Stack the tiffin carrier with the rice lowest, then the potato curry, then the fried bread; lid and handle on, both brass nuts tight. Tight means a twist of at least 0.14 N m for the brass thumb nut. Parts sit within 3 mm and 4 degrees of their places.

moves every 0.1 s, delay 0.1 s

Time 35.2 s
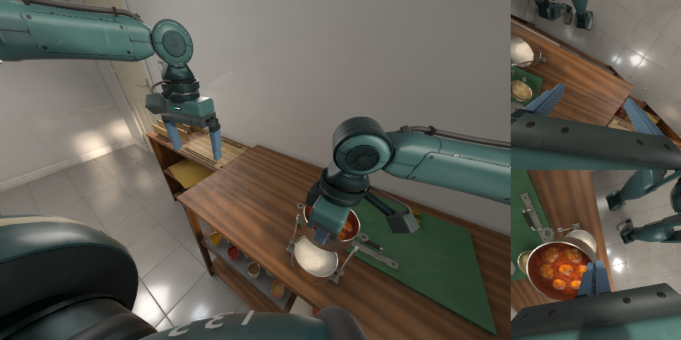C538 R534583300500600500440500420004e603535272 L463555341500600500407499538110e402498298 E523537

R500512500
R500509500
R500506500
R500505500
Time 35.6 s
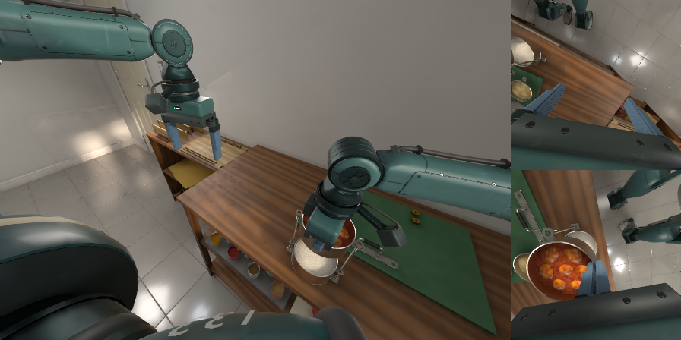C538 R534589300500600501439501420004e604538272 L463555341500600500407499538110e402498298 E523537

R500503500
hold
hold
R500508500
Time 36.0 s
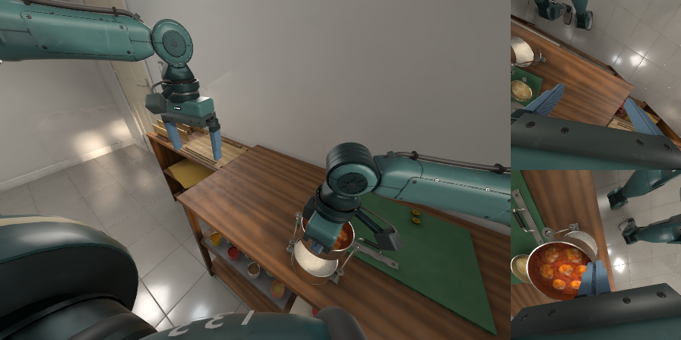C538 R534591300500600501439501420004e604539272 L463555341500600500407499538110e402498298 E523537

R500518500
R500526500
R500529500
R500528499e499513500
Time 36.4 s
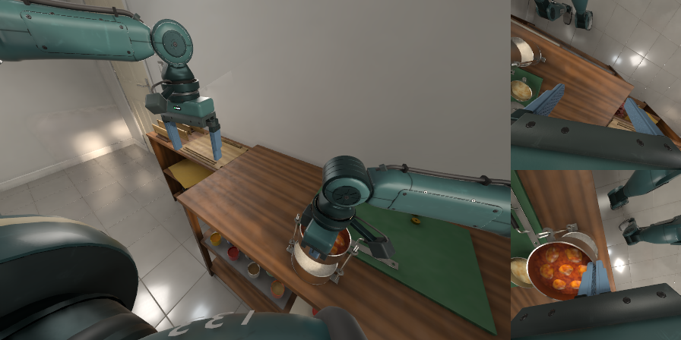C538 R534599300500600501439501420004e604543272 L463555341499600500407499538110e402498298 E523537

R500524499e497509501
R500517500e497508501
R500511500e499506500
R500508500e498502501
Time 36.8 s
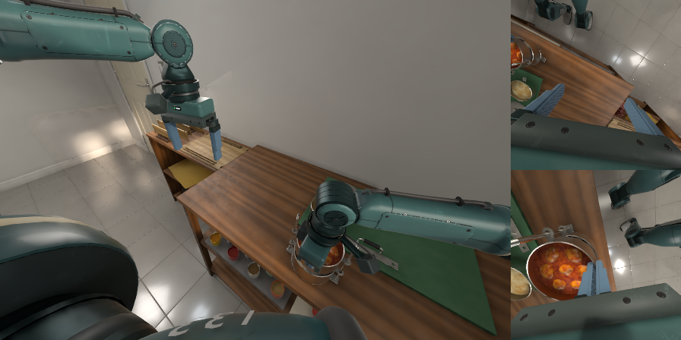C538 R534610300500600501439501421004e603549272 L463556341499600500407499538110e402498298 E523537

R500507500
R500503500
hold
hold
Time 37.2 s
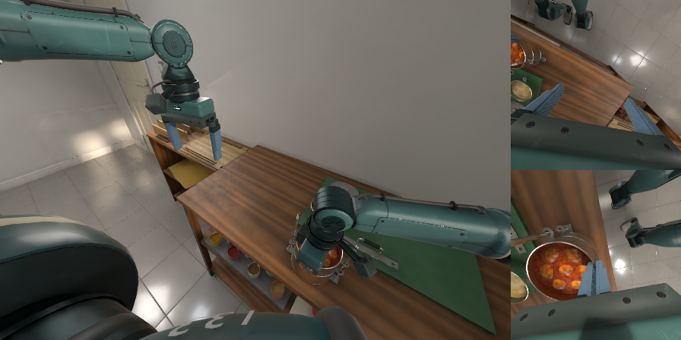C538 R534612300500600501439501421004e603550272 L463556341500600500407499538110e402498299 E523537

R501499499500500499500
R501496499499500498500
hold
R500497500
hold
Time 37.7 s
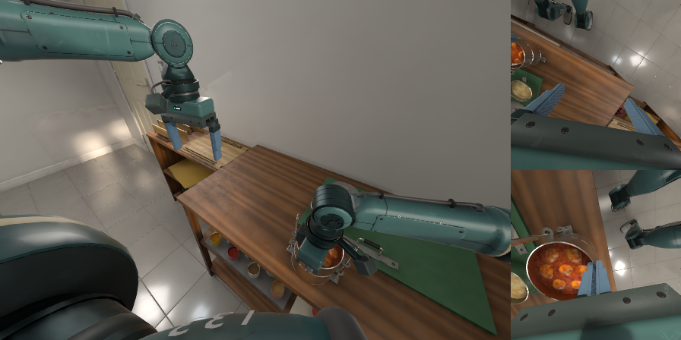C538 R534612299502600500439501421004e603549272 L463555341500600500407499538110e402498298 E523537

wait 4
R500499500501500500500
R500499501502500500500
R500501501
R500503500
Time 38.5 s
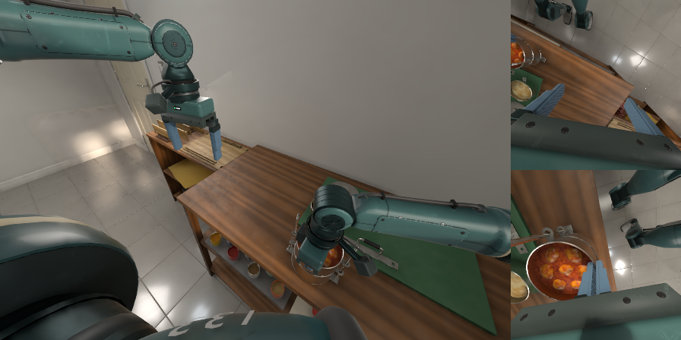C538 R534612300501600501439502421004e603549272 L463555341499600500407499538110e402498298 E523537

R500503499
hold
hold
R500499500
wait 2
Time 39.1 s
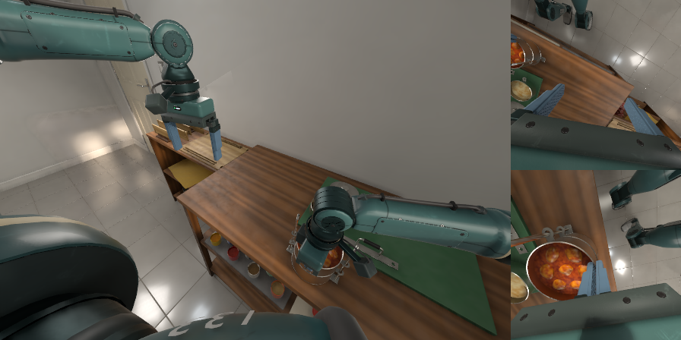C538 R534612300501600501439502421004e603549272 L463556341499600500407499538110e402498298 E523537

hold
R500500500500500500514
R500500500500500500509
hold
hold
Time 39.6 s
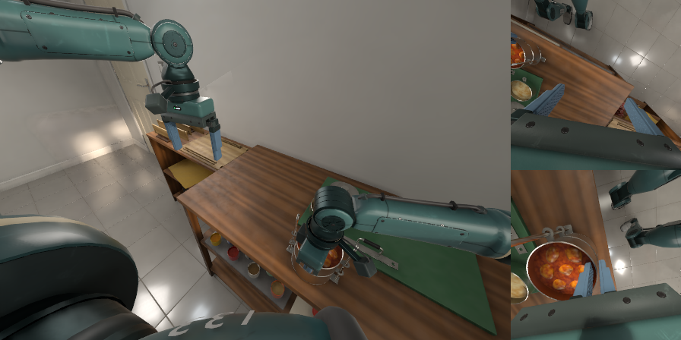C538 R534612300501600501439501421013e603550272 L463555341500600500407499538110e402498298 E523537

R500497500
R500489500
R496482495501497500500
R489480486500491500500
